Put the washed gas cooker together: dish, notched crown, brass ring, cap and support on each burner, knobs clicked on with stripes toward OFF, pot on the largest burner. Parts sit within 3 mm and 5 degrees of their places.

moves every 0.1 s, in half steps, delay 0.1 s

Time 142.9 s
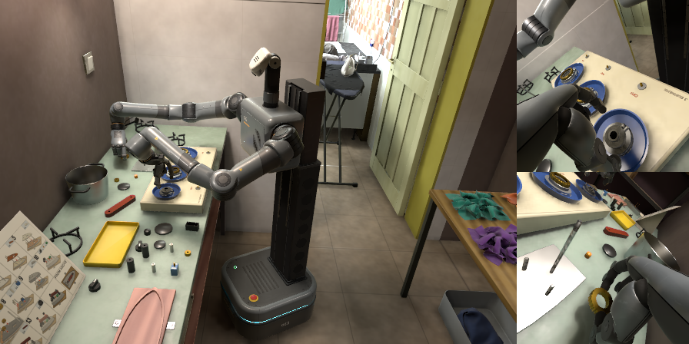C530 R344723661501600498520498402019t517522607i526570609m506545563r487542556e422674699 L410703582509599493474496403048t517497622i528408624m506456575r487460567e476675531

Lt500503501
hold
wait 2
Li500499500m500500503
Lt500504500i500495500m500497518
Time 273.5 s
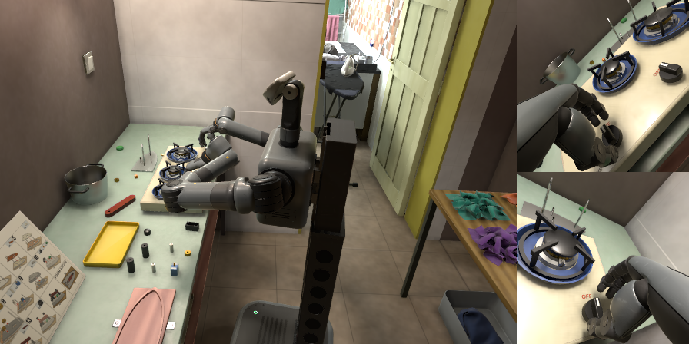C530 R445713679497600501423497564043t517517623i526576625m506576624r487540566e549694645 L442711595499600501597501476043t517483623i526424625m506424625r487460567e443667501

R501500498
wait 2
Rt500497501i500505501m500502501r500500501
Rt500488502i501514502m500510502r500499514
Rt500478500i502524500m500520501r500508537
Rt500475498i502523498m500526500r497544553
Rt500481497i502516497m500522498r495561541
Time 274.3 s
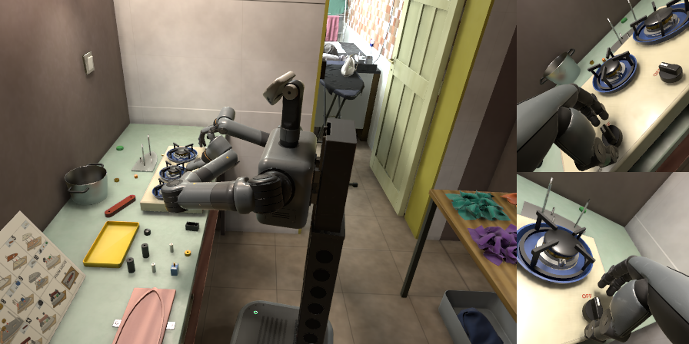C530 R445713679497600501423497564065t517506625i527590627m506585626r487539581e549694645 L442711595499600501597501476043t517483623i526424625m506424625r487460567e443667501

Rr496553518
Rm500505499r497529501
Rr499514498
R500498500t500502501i500498501m500497500r500500499 L501498498
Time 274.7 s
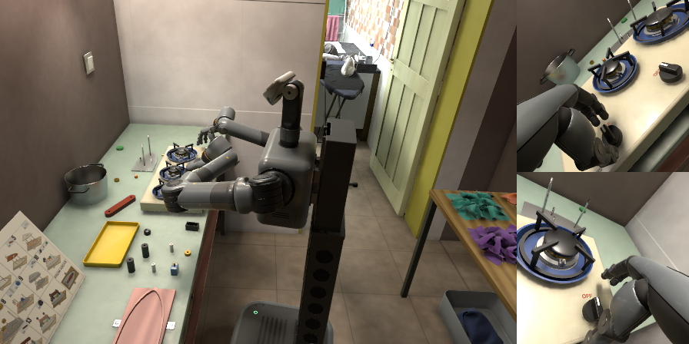C530 R445713679497600501423497564096t516488622i529605624m506607624r483599622e549694645 L442711595499600501597501476043t517483623i526424625m506424625r487460567e443667501

R498488499t500507502i499492501m500491500r501491499 L500490497
R495476496500498500500t500511502i499489501m500488500 L497478495
R495462493t500513501i499488500m500488500r501489500 L495466490
R491450489502496501500i499489500m500488500r501488500 L492458485
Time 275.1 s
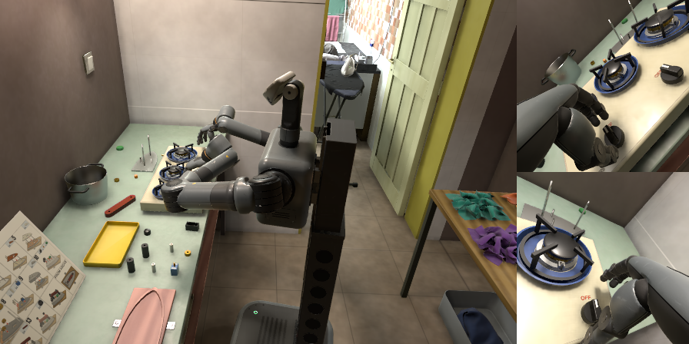C530 R444710679497600501422497563089t516493623i528598625m506599625r483595621e548693646 L442709595499600501597501476043t517483623i526424625m506424625r487460567e442666500

R471440473503490503500i499489500m500488500r501488500 L483450464
R450438454505486504500i499488500m500488500r501489500 L470448440
R433448440506482508500t500503498i499489500m500488500 L460458421498500499500e484484423
R423468429505478510500t500508499i500495500m500495500r500495500 L456474413e489488412
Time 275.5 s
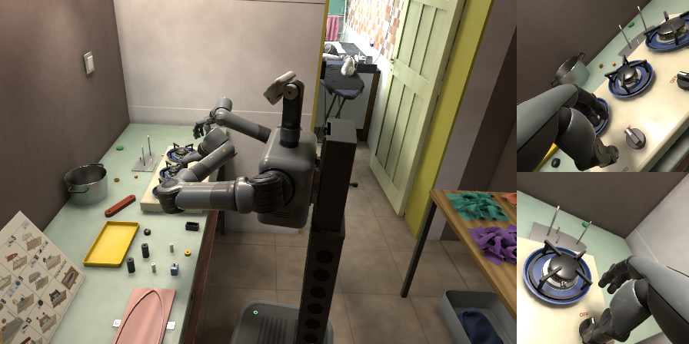C530 R438698674495600503419494558064t517503624i527584625m506585625r484582621e542689649 L439698587499600501597501475043t517483623i526424625m506424625r487460567e440664493

R419484428505476510500t500511500i500495500m500495500r500496500 L456486413e495494407
R422494431507476511500t500512500m500497500 L458496414e504500406
R424498432505476512500t500505500i500495500 L456500413498500499500e511500407
R421500430504476511500t501521496i499486497m500492498 L458504414e517496406
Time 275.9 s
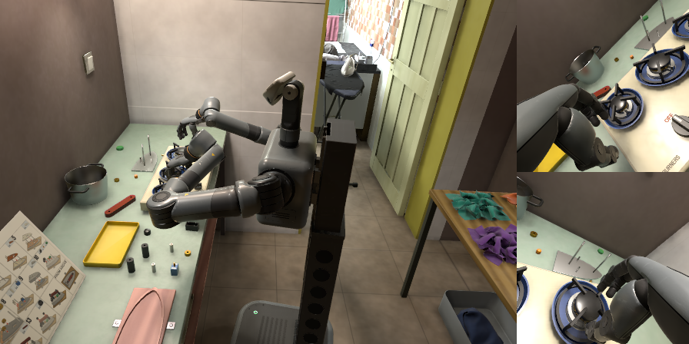C530 R421694659487599506411486543047t517513624i526576625m506577625r485576621e531688651 L429695568499600501597501475043t517483623i526424625m506424625r487460567e439662472

R419502428504476511500t500502500i500500499m500499500 L461504419
R421500430502476513500t501513498i500495499m500496499 L466504432
R421502433502476513500t500493501i501508501m500503501 L476502451
R421502433502476513500t500495501 L485500469
